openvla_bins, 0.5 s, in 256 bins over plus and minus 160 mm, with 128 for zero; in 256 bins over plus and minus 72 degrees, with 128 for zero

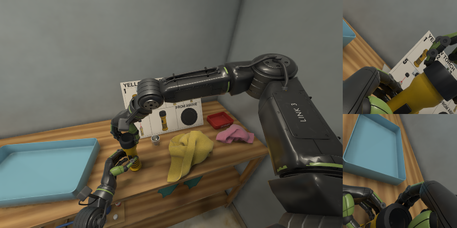R -158 89 487, 0 78 62, -95 -20 26, 50, tips 15 13 124, 24 79 125, 7 78 125, -10 40 59, -21 40 54. L -158 162 538, 73 -42 54, 68 46 -57, 34, tips 15 -25 124, 20 -74 125, 4 -74 125, -12 -74 121, -28 -71 109. Base. Head -22 38. Camera 553, 0 -79 -62

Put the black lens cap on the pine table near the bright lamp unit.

128 127 127 128 126 127 94 128 128 128 128 128 128 128 128 128 127 130 126 128 130 126 128 128 128 128 128 128 50 128 128 128 128 128 128 128 128 128 128 128 128 128 128 128 128 128 128 128 128
